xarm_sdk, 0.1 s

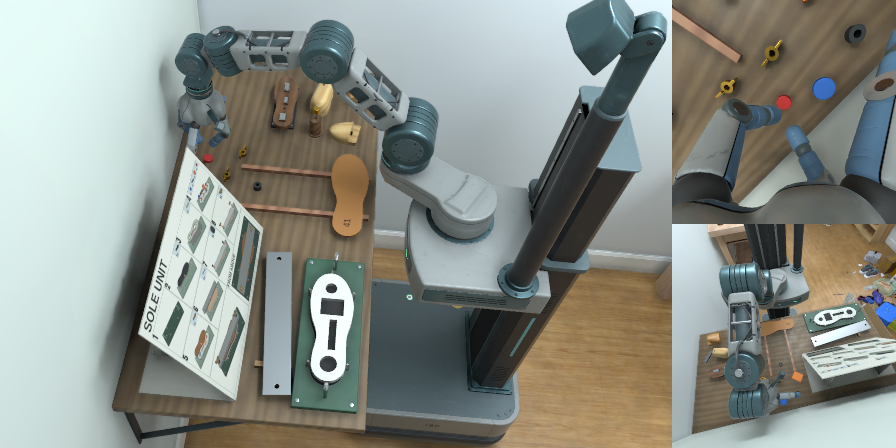R 671 -151 75, 0 -1 -100, 99 -16 0, 15, tips 0 -17 158, 124 0 138, 0 17 157, -124 0 138. Base. Camera 364 986 1357, -1 -58 -81, -100 -7 7
arm.set_servo_cartesian([671.1, -150.9, 74.6, 179.9, 0.3, 80.6])
arm.set_gripper_position(78)
arm.move_thumb(0.0, -17.0, 157.5)
arm.move_index(124.2, 0.0, 138.0)
arm.move_middle(0.0, 16.8, 157.2)
arm.move_ring(-123.9, 0.0, 138.2)
base.move(0.0, 0.0, 0.0)

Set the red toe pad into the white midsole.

arm.set_servo_cartesian([670.5, -150.2, 54.5, 179.9, 0.3, 80.6])
arm.set_gripper_position(81)
arm.move_thumb(0.0, -17.2, 157.6)
arm.move_index(123.9, 0.0, 138.9)
arm.move_middle(0.0, 17.1, 157.4)
arm.move_ring(-123.4, 0.0, 138.0)
